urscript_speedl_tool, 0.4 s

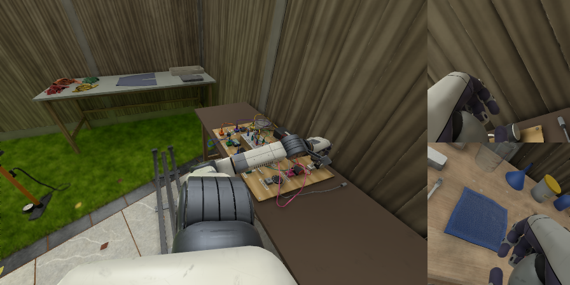R 383 367 -526, 0 100 0, 100 0 9, 6, tips 18 32 106, 18 62 108, 7 44 74, -10 40 66, -22 39 59. L 460 458 519, 53 83 13, -70 52 -49, 7, tips 17 -31 107, 18 -63 108, 6 -44 74, -10 -40 66, -21 -40 59. Base. Head 85 36. Camera 1431, 0 59 81, 100 0 0

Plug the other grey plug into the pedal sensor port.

speedl(in_tool([0.000, 0.000, 0.000, 0.00, 0.00, 0.00]), a=5) # right
rq_move(237) # right
set_thumb([0.000, 0.000, 0.000]) # right
set_index([0.000, 0.000, 0.000]) # right
set_middle([0.000, 0.000, 0.000]) # right
set_ring([0.000, 0.000, 0.000]) # right
set_little([0.000, 0.000, 0.000]) # right
speedl(in_tool([0.058, -0.048, 0.028, -0.09, -0.07, 0.71]), a=5) # left
rq_move(235) # left
set_thumb([0.000, 0.000, 0.000]) # left
set_index([0.000, 0.000, 0.000]) # left
set_middle([0.000, 0.000, 0.000]) # left
set_ring([0.000, 0.000, 0.000]) # left
set_little([0.000, 0.000, 0.000]) # left
set_base([0.000, 0.000, 0.000])
set_head([0.00, 0.00])
